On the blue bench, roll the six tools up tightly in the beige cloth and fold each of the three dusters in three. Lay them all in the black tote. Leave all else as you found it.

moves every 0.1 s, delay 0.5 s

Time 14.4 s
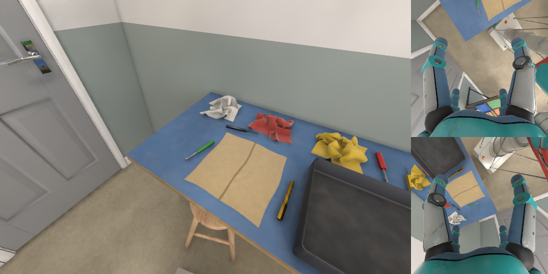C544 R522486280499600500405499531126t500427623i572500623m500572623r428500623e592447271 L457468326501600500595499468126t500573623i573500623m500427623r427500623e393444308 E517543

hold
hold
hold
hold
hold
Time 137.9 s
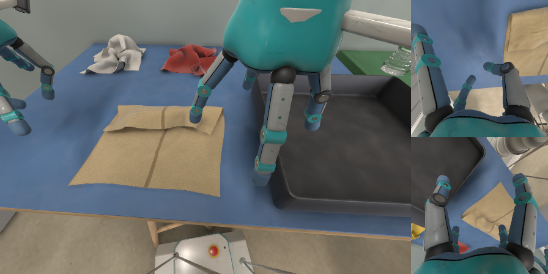C552 R514536284500600500400500507126t500428624i574500623m500572623r427500623e580475311 L427541301500600500582500558024t500519623i595500610m500481623r404500608e371472259 E491552

R477499517500484500500i499500499m500499499r501500499
R476499517500484500500i500500498m500501498r500500498
R476498517500483500500t500502499i498500499m500498499r501500499
R476498517500483501500t500503501i494500501m500494501r506500501
R477499516500483501500t500510502i485500502m500484502r516500502
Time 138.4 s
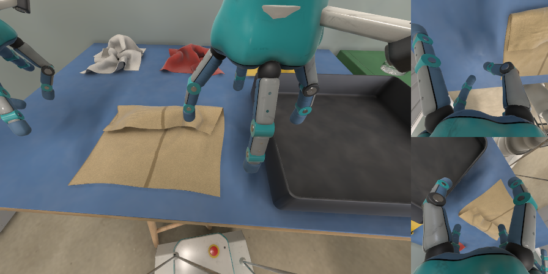C552 R509536292500600500400500498117t500435625i565500625m500565625r435500625e575475314 L427541307500600500583500556024t500519623i595500610m500481623r404500608e370472266 E491552

R480499514500483500500t500501500i498500500m500498500r503500500
R481500514500484500500t500506500i491500500m500492500r508500500
R480503516500486500500t500496498i507500498m500507498r492500498
R480507518500488501500t500497499
R481510518500489501500
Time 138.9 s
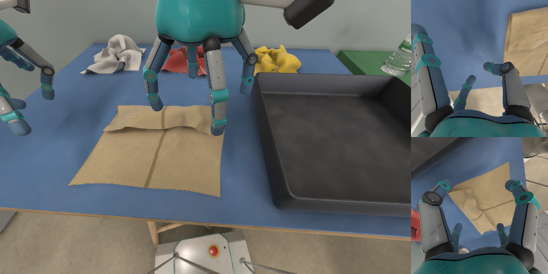C552 R496536298500600500406500465109t500438624i561500624m500561624r439500624e564473312 L427541301500600500582500558024t500519623i595500610m500481623r404500608e371472259 E491552

R484511515500491500500t500498500
R487508511501493500500
R492505507501495501500i501500500
hold
R500499500500500500500
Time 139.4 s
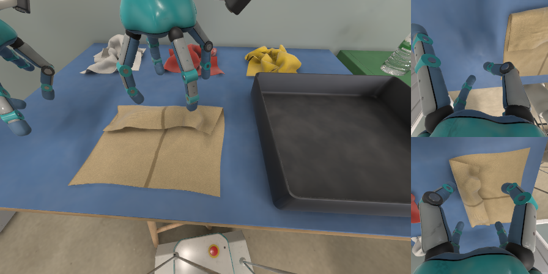C552 R484539307500600499420500441106t500440623i559500623m500559624r441500623e554475310 L427541301500600500582500558024t500519623i595500610m500481623r404500608e371472259 E491552

hold
hold
Le501498501
R501499499 L500499499
R500500499e499496499 L500500499e501495501
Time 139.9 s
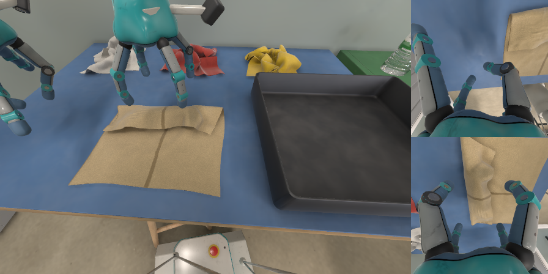C552 R480542312500600500426500433110t500438623i562500623m500561623r439500623e550476309 L427541301500600500582500558024t500519623i595500610m500481623r404500608e371472259 E491552

Re498494498 L500500499e502494501
Re498493497 Le502493501
Re499493497 Le502494500
Re498492497 Le503493500
Re498493496 Le503492501
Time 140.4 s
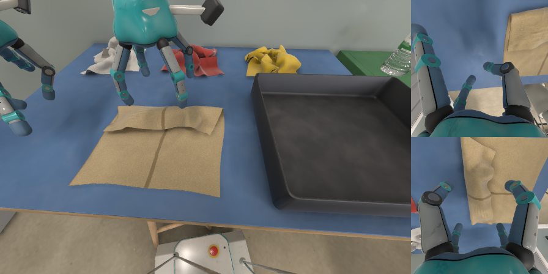C552 R480543312500600500426500433110t500438623i562500623m500561623r439500623e550476309 L427541301500600500582500558024t500519623i595500610m500481623r404500608e371471259 E491552

Re498493496 Le503492500
Re498492496 Le503492500
Re497491496 Le503492500
Re497492496 L501498499e503492500
R500498499e498494496 Le503494500
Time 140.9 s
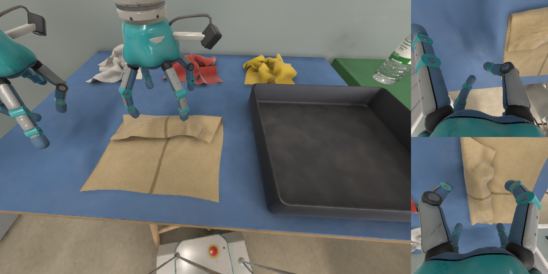C551 R482547313500600500424500435110t500438623i562500623m500561623r439500623e551476307 L429546303500600500583500556024t500519623i595500610m500481623r404500608e374471262 E491552

Re498495497 L500498499e502495500
Le501496500
hold
hold
hold
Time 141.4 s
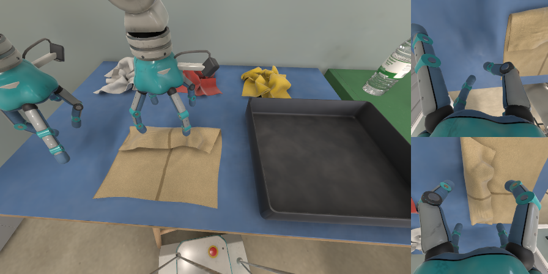C552 R481559314500600500425500434110t500438623i562500623m500561623r439500623e549484306 L428558304500600500583500556024t500519623i595500610m500481623r404500608e375479263 E491552

hold
Rt500499500i503500500m500501500r497500500
Rt500496501i510500498m500504501r491500499
Rt500493501i524500492m500508501r477500493
Rt500493500i526500490m500509500r471500488
Rt500496500i524500487m500507499
Rt500496499i514500491
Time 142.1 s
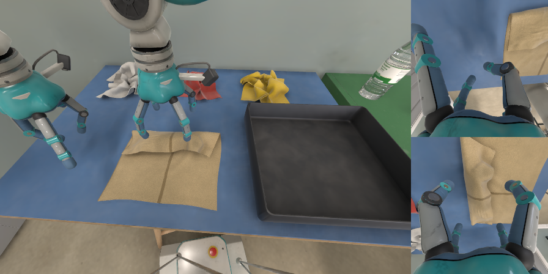C551 R482561309500600500425500434110t500438623i562500623m500561623r438500623e550485300 L429560298500600500583500556024t500519623i595500610m500481623r404500608e376480258 E491552

Rm500502500r493500495
hold
Rt500501500m500499500 Lt500501500
R501498497500501500500t500510500m500489500 L501499498500501500500t500504500m500496500
R502498495500503500500t500513500m500488500 L503499496500503500500
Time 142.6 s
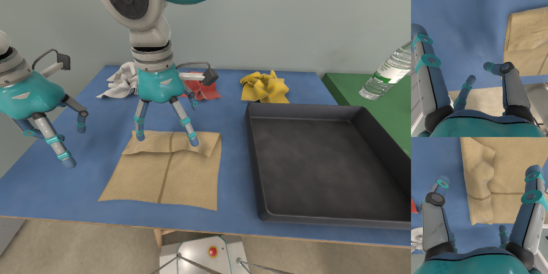C551 R482561309500600500425500434126t500429624i593500611m500572623r408500612e550485300 L429560299500600500583500556024t500519623i595500610m500481623r404500608e376480258 E491552

R504498492500506500500t500511500m500489500 L505499494500505500500m500497500
R507498489500508500500t500508500m500489500 L507499492500506500500
R508498488500508500500t500505500m500489500 L508499490500507500500
R508498488500508500500t500505500m500489500 L508499490500508500500
R507497488500509500500t500505500m500489500 L507500490500508500500
R507497488500509500500t500507500m500489500 L507500490500507500500
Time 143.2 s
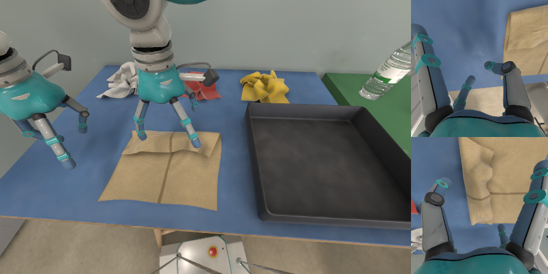C551 R483561307500600500422500437111t500438623i596500609m500562624r404500609e551485301 L430560298500600500584500554030t500522623i595500610m500478623r404500608e376480258 E491552

R507498488500509500500t500508500m500489500 L508500490500507500500
R507498488500508500500t500508500m500488500 L508499490500508500500
R508498488500508500500t500508500m500488500 L507499491500508500500
R508498488500509500500t500507500m500487500 L507499491500507499500
R507498488500509500500t500511500m500487500 L508500491500507500500
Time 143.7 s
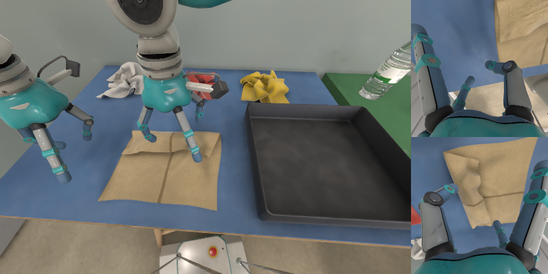C551 R487561300500600500412500452084t500448623i596500609m500545624r404500609e556486302 L434561292500600500592500540031t500523623i595500610m500477623r404500608e377481258 E491552

R506498488500509500500t500512500m500494500 L508500490500507500500
R506499488500509500500t500513500m500495500 L508500490500508500500
R506499488500508499500t500510499m500498499 L507500490500508500500
R507499486500508499500t500504498i500500501m500491497r501500501 L507499490500507500500
R507500484500508500500t500504500i501500500m500498500r500500499 L507499491500507500500
